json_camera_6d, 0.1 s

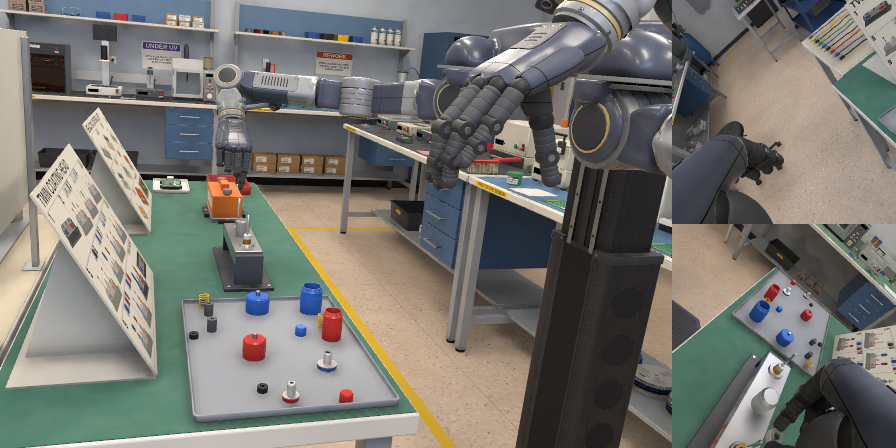R -212 -92 1349, -8 96 26, 28 27 -92, 3, tips 15 34 125, 16 59 126, 6 44 70, -10 41 61, -21 40 55. L 147 -47 559, -8 96 26, 96 0 28, 96, tips 15 12 123, 21 -106 124, 4 -106 125, -13 -107 122, -28 -104 102. Base. Camera 1314, 8 -96 -26
{"right": {"position": [-0.212, -0.092, 1.349], "rotation": [0.956, 0.000, 0.293, 0.282, 0.267, -0.921], "gripper": 0.003, "thumb": [0.015, 0.034, 0.125], "index": [0.016, 0.059, 0.126], "middle": [0.006, 0.044, 0.070], "ring": [-0.010, 0.041, 0.061], "little": [-0.021, 0.040, 0.055]}, "left": {"position": [0.147, -0.047, 0.559], "rotation": [-0.274, -0.268, 0.924, 0.959, 0.001, 0.284], "gripper": 0.096, "thumb": [0.015, 0.012, 0.123], "index": [0.021, -0.106, 0.124], "middle": [0.004, -0.106, 0.125], "ring": [-0.013, -0.107, 0.122], "little": [-0.028, -0.104, 0.102]}, "base": [0.000, 0.000, 0.000]}

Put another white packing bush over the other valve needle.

{"right": {"position": [-0.213, -0.089, 1.350], "rotation": [0.956, 0.000, 0.293, 0.282, 0.267, -0.922], "gripper": 0.000, "thumb": [0.016, 0.039, 0.124], "index": [0.016, 0.054, 0.124], "middle": [0.006, 0.044, 0.070], "ring": [-0.010, 0.041, 0.061], "little": [-0.021, 0.040, 0.055]}, "left": {"position": [0.147, -0.047, 0.559], "rotation": [-0.274, -0.267, 0.924, 0.959, 0.001, 0.284], "gripper": 0.096, "thumb": [0.015, 0.012, 0.123], "index": [0.021, -0.106, 0.124], "middle": [0.004, -0.106, 0.125], "ring": [-0.013, -0.107, 0.122], "little": [-0.028, -0.104, 0.102]}, "base": [0.000, 0.000, 0.000]}
